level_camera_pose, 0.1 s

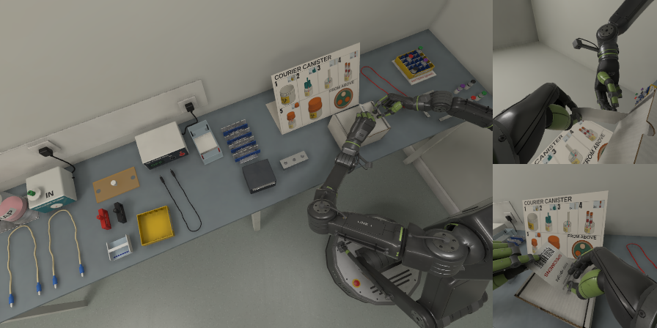R 515 1027 640, -64 71 -28, -40 0 92, 10, tips 15 34 124, 24 60 125, 6 59 126, -10 40 66, -21 39 59. L 440 981 606, 21 33 92, -44 87 -21, 0, tips 15 -43 124, 17 -53 125, 7 -45 63, -11 -43 56, -22 -41 51. Base. Camera 1183, -4 93 38, 100 4 0
R629757410436571472460500592010t500500500i500500500m500500500r500500500l500500500 L610745402521533592456587479000t500500500i500500500m500500500r500500500l500500500 B500500500

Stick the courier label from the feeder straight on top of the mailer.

R629757410436571472460500591010 L613747403518533593456587478000t502490497i501511496m500501500r500501500
